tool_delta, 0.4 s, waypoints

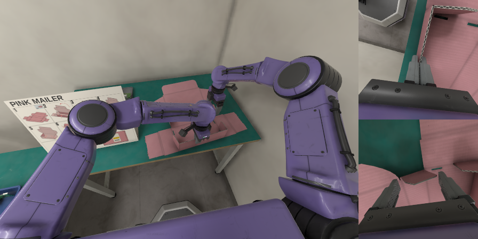R 196 550 527, 0 100 -1, 32 -1 -95, 86. L 91 563 319, 0 100 1, -32 0 95, 6. Base. Head -9 52. Camera 1422, 0 78 62, 100 0 0

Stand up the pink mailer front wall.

R501503509500500500500 L499501508500500499494 B500500500
